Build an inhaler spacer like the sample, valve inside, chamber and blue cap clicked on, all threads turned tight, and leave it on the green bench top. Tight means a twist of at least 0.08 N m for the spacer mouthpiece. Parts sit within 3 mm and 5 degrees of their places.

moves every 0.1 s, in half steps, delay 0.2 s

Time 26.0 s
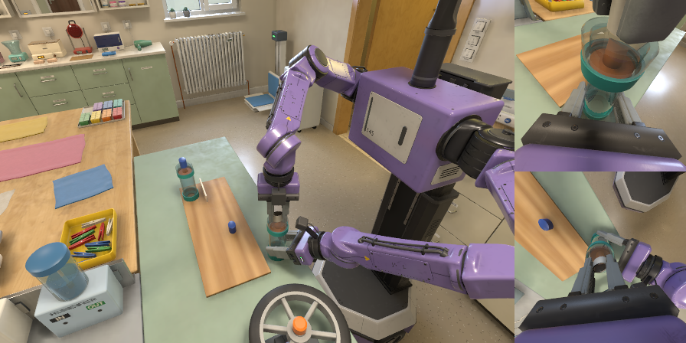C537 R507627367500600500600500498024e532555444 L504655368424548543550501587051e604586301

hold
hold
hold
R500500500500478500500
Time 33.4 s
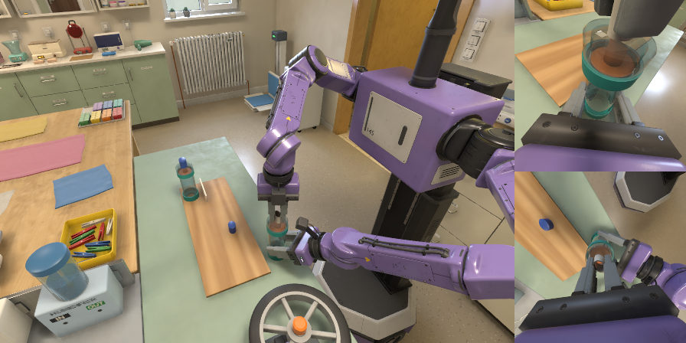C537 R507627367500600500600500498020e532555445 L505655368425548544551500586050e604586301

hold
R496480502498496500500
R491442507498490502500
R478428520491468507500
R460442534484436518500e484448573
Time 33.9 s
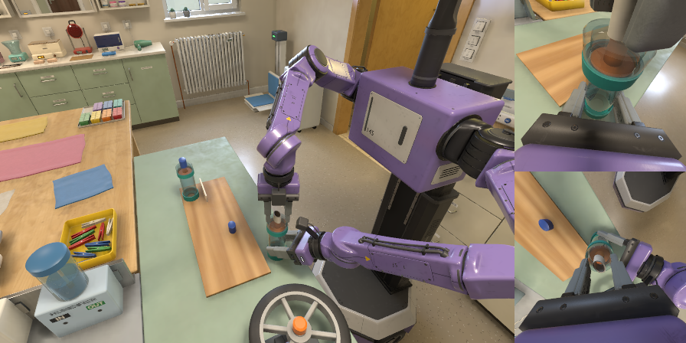C537 R507627367500600500600500498038e532555445 L505655368424548543550500587050e604586301

R447478546479406528500e467458599
R442510550478390538500e460470610
R444534548481384544500e460486606
R449552543484384551500
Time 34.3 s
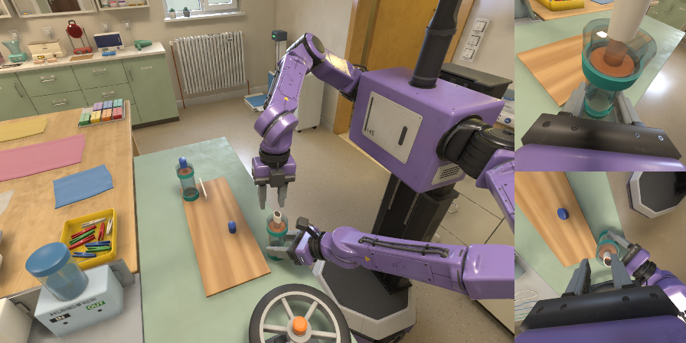C537 R502618371493599492596509525038e530548454 L505655368424548543550500587050e604586301

R453564539492386557500
R456568537497390564500
R456570537502394571500
R456570537508398575500
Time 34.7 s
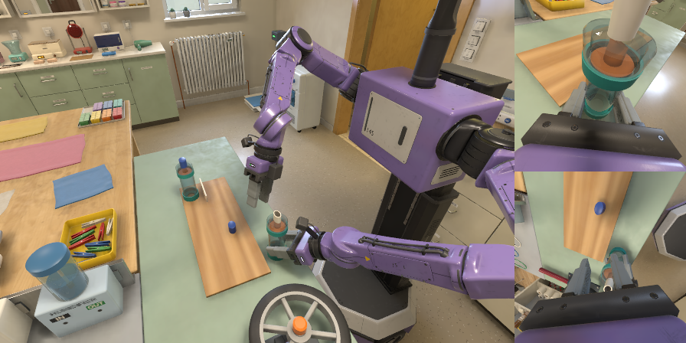C537 R493625378478594473557535575038e524547470 L505655368424548543550500587050e604586301

R457568540513402580500
R457566540519408583500
R459566540523412585500
R459568540529418588500
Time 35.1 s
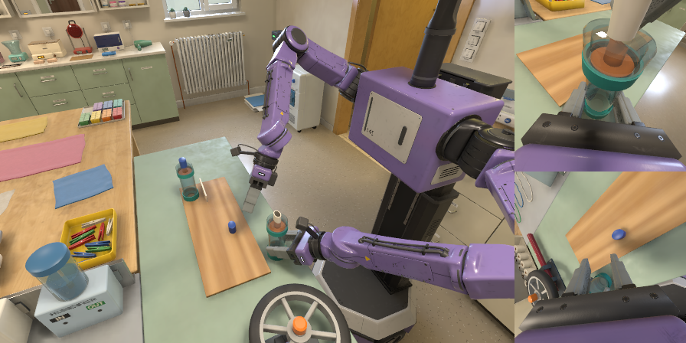C537 R485636384461582458490541591038e522547477 L505655368424548543550500587050e604586301

R464558532525432579500
R478536520518456554500
hold
hold
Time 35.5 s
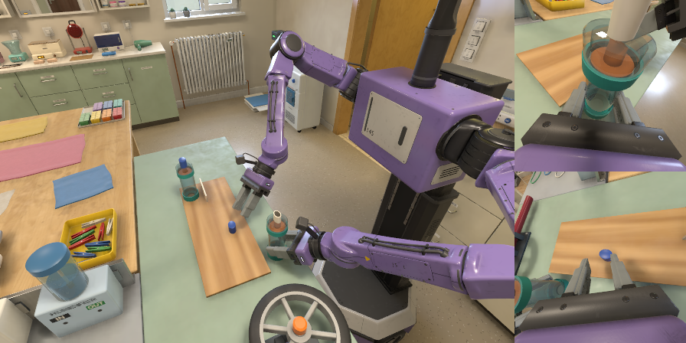C537 R479647391448567448437511577038e519552479 L505655368424548543550500587050e604586301

hold
hold
R485518486500500500514
R475534475
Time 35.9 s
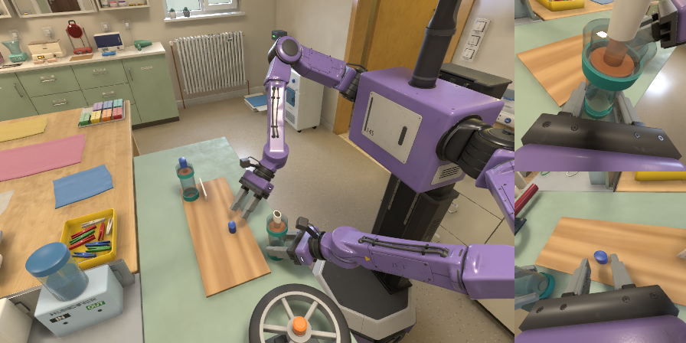C537 R477649392445563445429500571038e517555480 L505655368424548543550500587050e604586301

R468546466
R467544468
R473536473
R480526482
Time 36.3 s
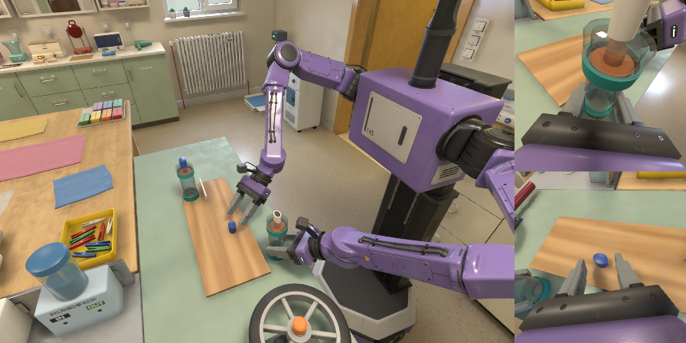C537 R474653389445563445429500571052e516559477 L505655368424548543550500587050e604586301

R489516489
hold
hold
hold
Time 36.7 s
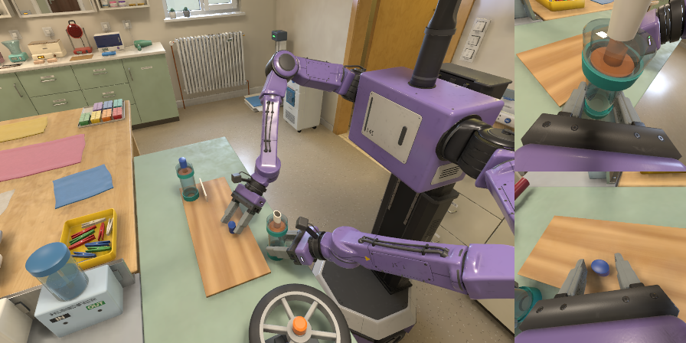C537 R471658385445563445429500571052e515564473 L505655368424548543550500587050e604586301

R498500500500500500460
R498500500500500500460
R498500500500500500460
R500500500500500500490
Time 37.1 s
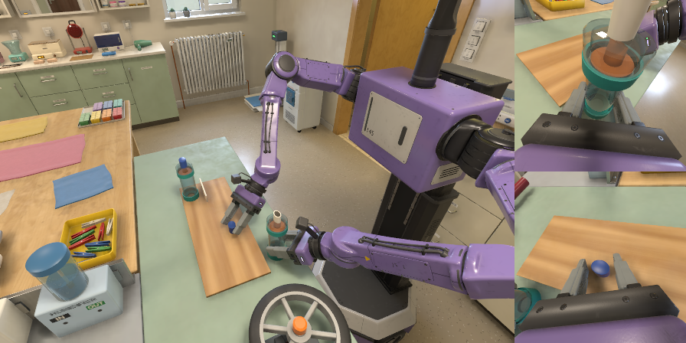C537 R471658385445563445429500571031e515565473 L505655368424548543550500587050e604586301

R500494500500500500490
R508460499500498500490
R517422496500496500500
R533396490500492500500
R550388485500488500500e543404509
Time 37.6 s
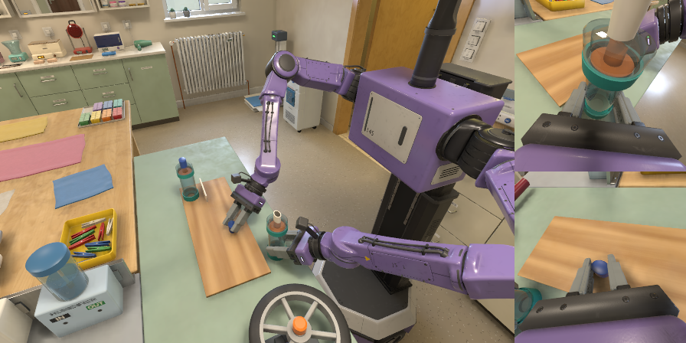C537 R471656385445563445429500571028e515563473 L505655368424548543550500587050e604586301

R561388481500486500500e551402508
R569392479500484500500e558404506
R577398476500482500500
R587406475500482500500
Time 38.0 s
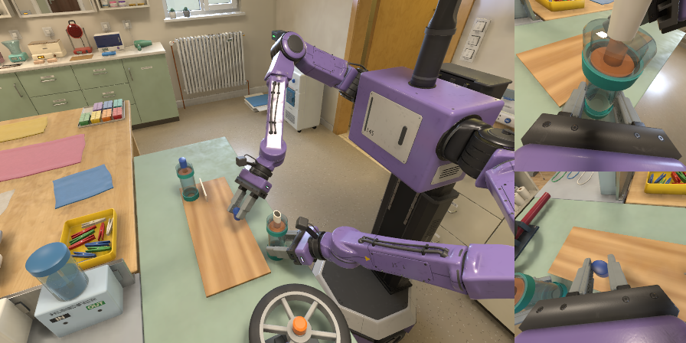C537 R478639383448562442425500567028e521549475 L504655368424548543550500587050e604586301

R600420471500480498500
R610436468500480498500
R618456467502480498500
R618472467500482500500e546464485
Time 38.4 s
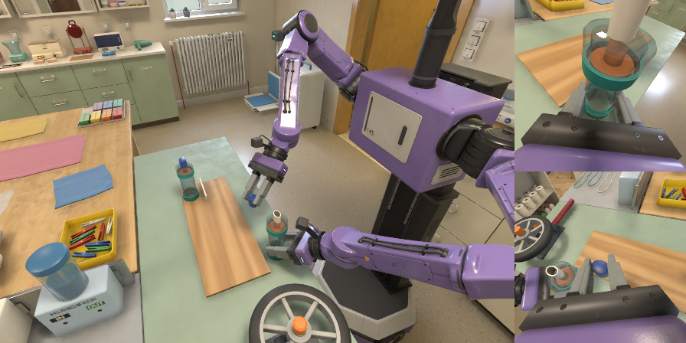C537 R491623379453562437420500559028e530536477 L504655368424548543550500587050e604586301

R587486477e532478485
R550496487e517490492
Re504496496
R504500498
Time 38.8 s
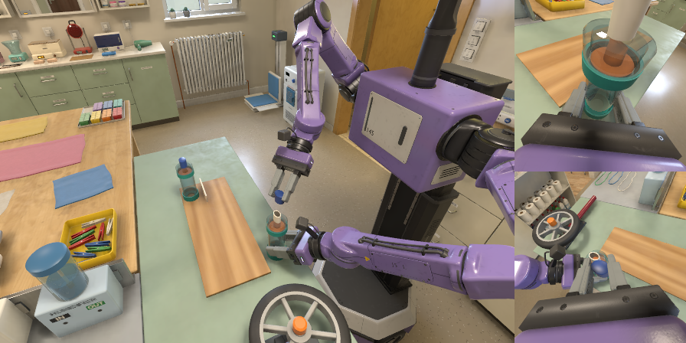C537 R509617374460562433414500551028e538529475 L504655368424548543550500587050e604586301

hold
hold
R486502480500506500500
R472502463500514500500
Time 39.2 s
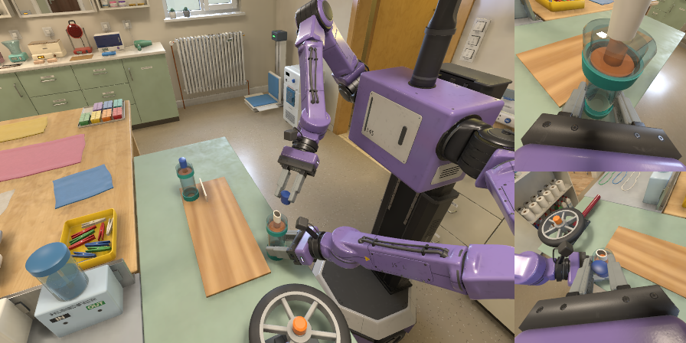C537 R511617374460562433414500550028e539529474 L504655368424548543550500587050e604586301

R465504450500520500500
R467506450500520500500
R476510465500514500500
R486512480500508500500
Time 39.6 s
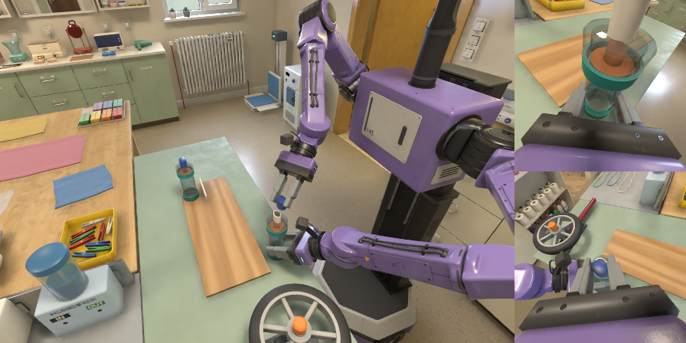C537 R507618368456563436417500556028e540529469 L504655368424548543550500587050e604586301

R493516493
R498516498
R500514500
hold
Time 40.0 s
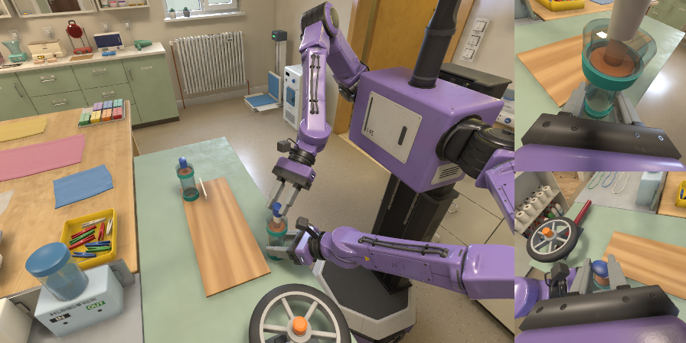C537 R505620365453563438420500560028e541531462 L504655368424548543550500587050e604586301

hold
hold
R500510500
R500520500
R500528500
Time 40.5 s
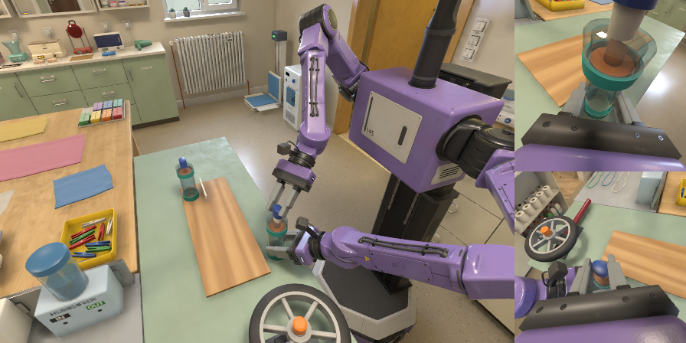C537 R505621365453562438420500561028e540532462 L504655368424548543550500587050e604586301

R500530500
R500526500
R500522500
R500518500
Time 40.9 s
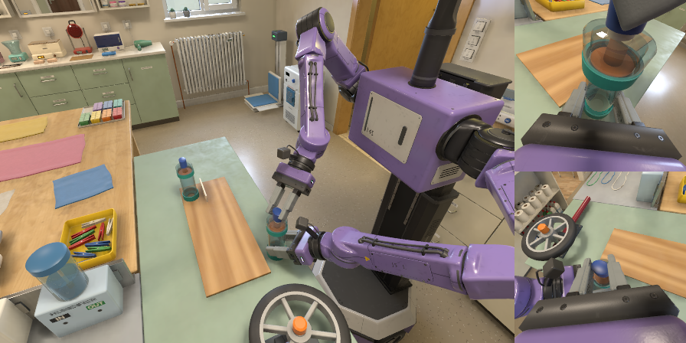C537 R505625365453562438420500561028e537534461 L504655368424548543550500587050e604586301

hold
R500510500
R500502500
R500496500
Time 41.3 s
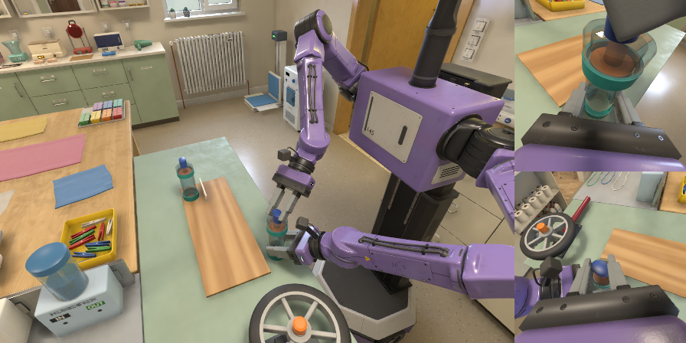C537 R505625365452562437420500561028e536536461 L504655368424548543549500587050e604586301

R500492498
R500490498
hold
R500490500
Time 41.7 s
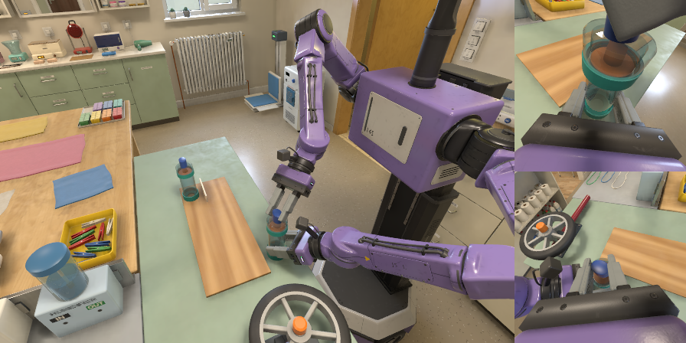C537 R505625365453563438420500561028e537535461 L504655368424548543550500587050e604586301

hold
hold
hold
R500494500500500500518 L500508500498500498523
hold
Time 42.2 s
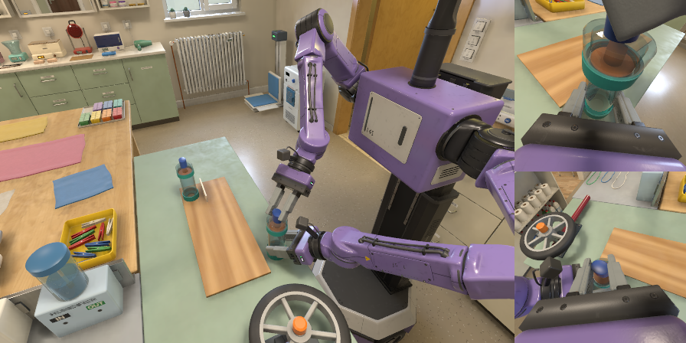C537 R505625365453563438420500561028e537535461 L504655368424548543550500587050e604586301

hold
hold
R509492513 L513492493
R523472531e521470528 L536476480
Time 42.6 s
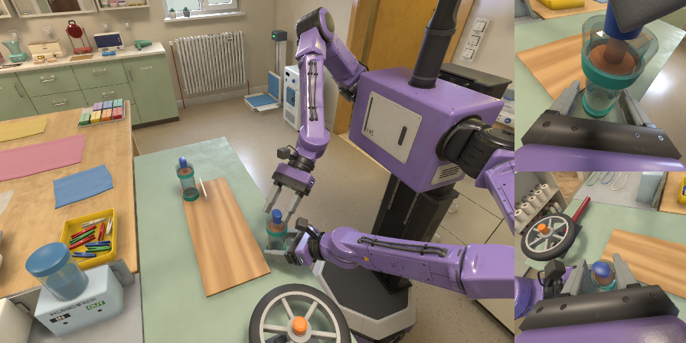C537 R505624365453563438420499561046e538534461 L504656368424549543550500587073e604586301

R535444546e541450549 L558456466
R542420553e560436561 L575438460
R541408551e571434564 L577428460
R534412542e568444562 L568428465
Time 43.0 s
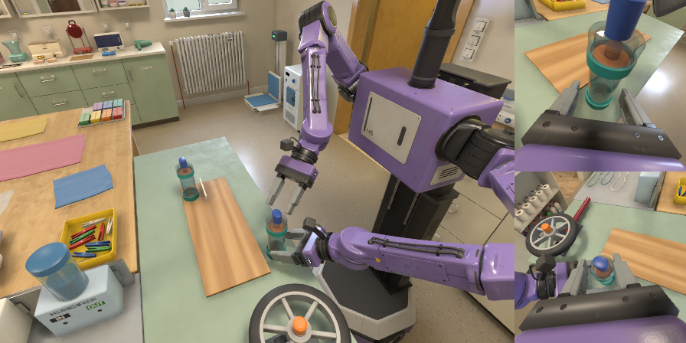C537 R508619369453563438420500561046e540530465 L510652365424549543549500587073e609583300

R526418535500500500500e553458562 L558434470
R521428528e535472562 L547442473
R516448520e519484546 L532458481502500500500
hold
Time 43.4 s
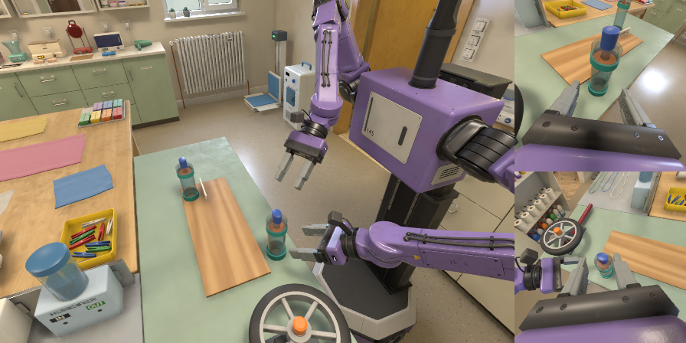C537 R514605376453562438420500561046e550521475 L521641359424549543549501587073e625574299

hold
R500498500
L500500498
hold
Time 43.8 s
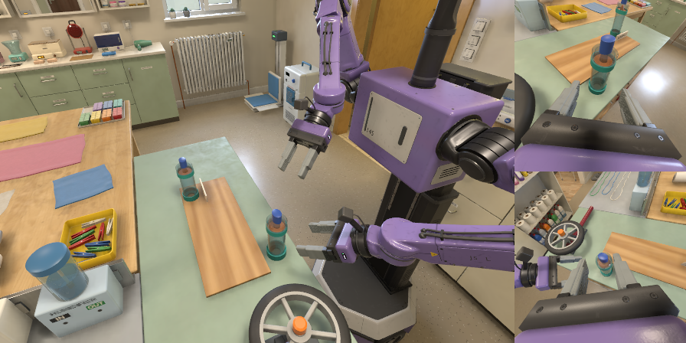C537 R515600378453562438420500561046e553519481 L524637357424548543550500587073e631569300

hold
hold
hold
hold
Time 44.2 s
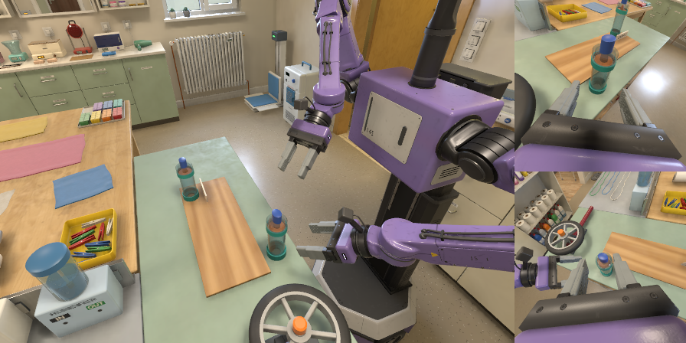C537 R515600378453562438420500561046e553519481 L524637357424548543550500587073e632569300

hold
hold
hold
hold
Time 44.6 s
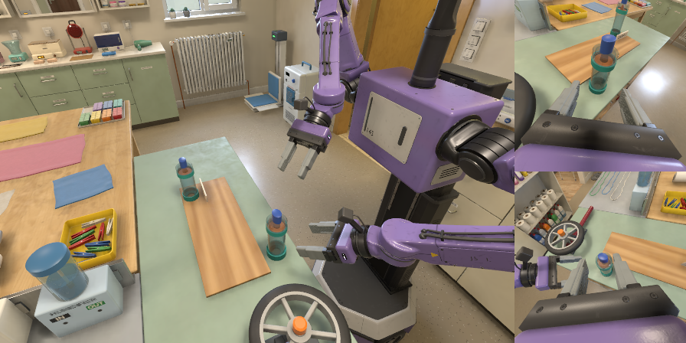C537 R515600378453563438420500561046e553519481 L524637357424548543550500587073e632569300

hold
hold
hold
hold
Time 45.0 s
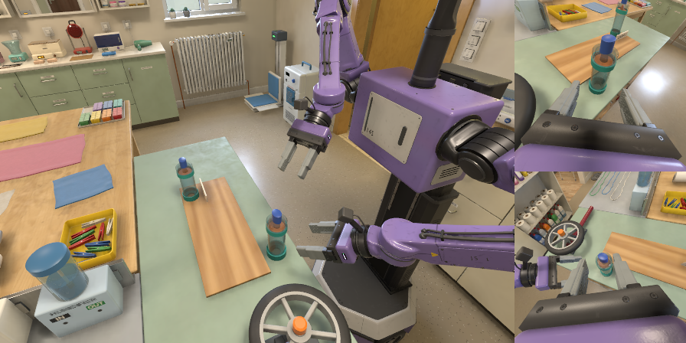C537 R515600378453563438420500561046e553519481 L524637357424548543550500587073e632569300

done
